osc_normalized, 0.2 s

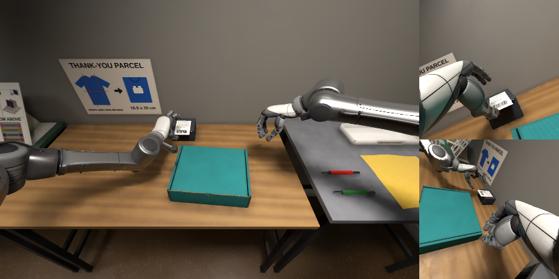R 637 -208 1013, -7 13 -99, 71 70 5, 9, tips 16 38 134, 24 63 135, 6 63 135, -11 64 131. L 772 145 941, 65 -27 -71, -74 0 -67, 73, tips 12 -9 135, 25 -99 136, 6 -98 136, -11 -43 70. Base. Head 0 42. Camera 140 -1 1444, 74 0 -67, 0 -100 0

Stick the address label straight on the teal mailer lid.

[0.000, 0.000, 0.000, 0.000, 0.000, 0.000, 0.83, 0.000, 0.000, 0.000, 0.000, 0.000, 0.000, 0.000, 0.000, 0.000, 0.000, 0.000, 0.000, 0.023, 0.002, -0.039, 0.003, -0.007, -0.013, -0.43, 0.009, -0.031, -0.001, 0.000, 0.027, 0.002, 0.000, 0.039, 0.000, -0.006, 0.000, 0.000, 0.000, 0.000, 0.000, 0.000, 0.000]
